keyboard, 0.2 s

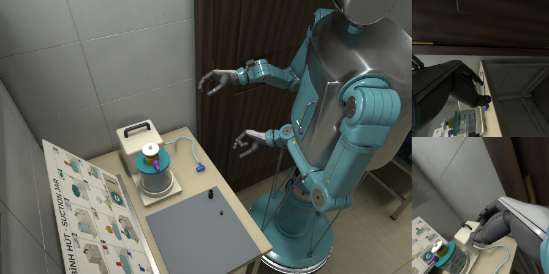R 5 632 886, -66 31 -68, -72 0 70, 30, tips 15 24 124, 21 70 125, 4 70 126. L 144 876 805, -65 71 -27, 53 18 -83, 18, tips 15 -24 125, 15 -70 126, 6 -44 74. Base. Camera 1687, 1 70 71, 100 -1 0

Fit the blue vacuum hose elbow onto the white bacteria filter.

L> x1 B 32 21 -0.7
